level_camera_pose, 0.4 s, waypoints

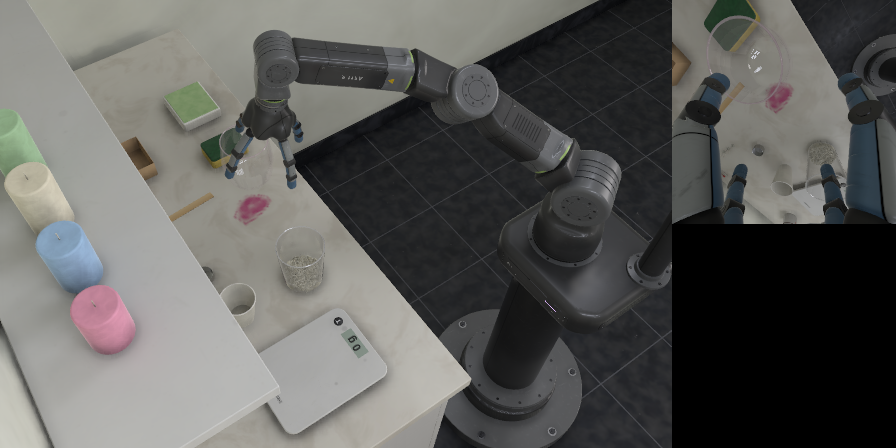R -160 1021 907, -17 98 2, 64 12 -76, 150, tips 0 -86 147, 86 0 147, 0 86 147, -86 0 147. Camera 1193, -1 81 58, 100 2 0
R460755477483598502564512424150t500500500i500500500m500500500r500500500

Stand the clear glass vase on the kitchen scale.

R450756494470595505554521419150
